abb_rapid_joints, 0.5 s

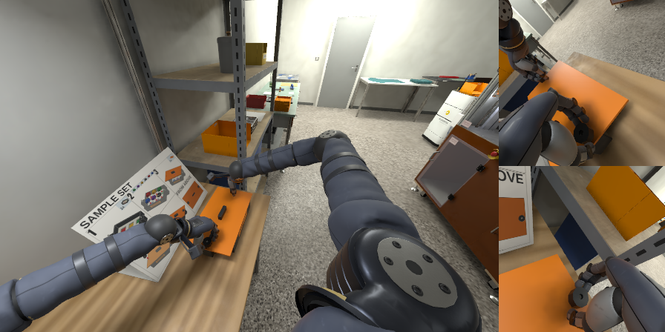R joints 92 55 -119 92 48 -53 87, 605 -374 73, 0 0 -100, 89 -46 0, 34, tips 17 22 125, 24 71 125, 7 72 125, -10 43 56, -22 42 51. L joints 76 9 -98 90 69 -44 12, 453 -150 73, 0 0 -100, -25 97 0, 30, tips 14 -24 124, 24 -69 125, 7 -70 125, -10 -43 56, -22 -41 51. Torso joints 760. Base. Head -41 36. Camera 117 -57 637, 61 -52 -59, -65 -76 0
T_ROB_R: MoveAbsJ [92.5,55.3,-119.1,92.4,48.0,-53.5,87.1], vmax, fine, tool0;
T_ROB_R: g_MoveTo 33.8;
T_ROB_R: Set_thumb [16.7,22.5,124.6];
T_ROB_R: Set_index [23.9,71.1,125.1];
T_ROB_R: Set_middle [7.0,71.6,125.0];
T_ROB_R: Set_ring [-10.1,43.1,55.7];
T_ROB_R: Set_little [-21.8,41.5,50.9];
T_ROB_L: MoveAbsJ [75.8,8.6,-98.1,90.1,68.7,-43.7,11.8], vmax, fine, tool0;
T_ROB_L: g_MoveTo 30.4;
T_ROB_L: Set_thumb [14.2,-24.1,124.0];
T_ROB_L: Set_index [24.1,-69.1,124.9];
T_ROB_L: Set_middle [6.7,-69.9,125.2];
T_ROB_L: Set_ring [-9.9,-43.0,56.2];
T_ROB_L: Set_little [-21.7,-41.4,51.3];
Set_torso [760.2];
Set_base [0.0,0.0,0.0];
Set_head [-40.5,36.1];

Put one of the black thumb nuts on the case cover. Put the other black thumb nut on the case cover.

T_ROB_R: MoveAbsJ [98.0,58.8,-128.0,87.5,71.4,-26.1,37.7], vmax, fine, tool0;
T_ROB_R: g_MoveTo 34.3;
T_ROB_R: Set_thumb [15.6,21.9,124.6];
T_ROB_R: Set_index [23.8,70.7,125.0];
T_ROB_R: Set_middle [6.7,71.7,125.0];
T_ROB_R: Set_ring [-9.9,41.7,60.8];
T_ROB_R: Set_little [-22.0,40.7,55.0];
T_ROB_L: MoveAbsJ [69.9,5.7,-94.7,96.7,37.7,-64.9,60.7], vmax, fine, tool0;
T_ROB_L: g_MoveTo 29.9;
T_ROB_L: Set_thumb [14.4,-24.3,124.0];
T_ROB_L: Set_index [23.9,-68.6,124.8];
T_ROB_L: Set_middle [6.7,-69.4,125.1];
T_ROB_L: Set_ring [-10.0,-43.2,56.1];
T_ROB_L: Set_little [-21.0,-40.6,52.1];
Set_torso [762.1];
